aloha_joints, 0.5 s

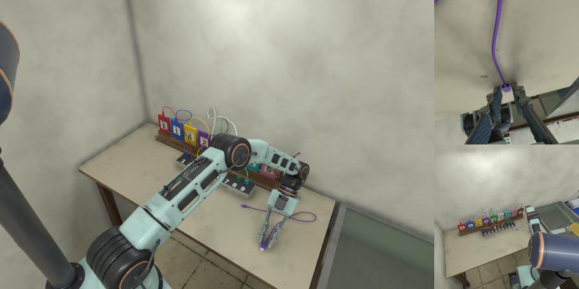R joints -3 68 -21 64 4 89 -25, 473 -123 24, -66 -13 -74, 20 -98 0, 24. Torso joints 347. Base. Camera -33 -328 865, 57 53 -62, 70 -71 3
[-0.048, 1.195, -0.359, 1.111, 0.065, 1.557, -0.432, 0.17, 0.347, 0.000, 0.000, 0.000]

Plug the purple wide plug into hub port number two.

[-0.047, 1.194, -0.359, 1.114, 0.068, 1.555, -0.428, 0.06, 0.347, 0.000, 0.000, 0.000]
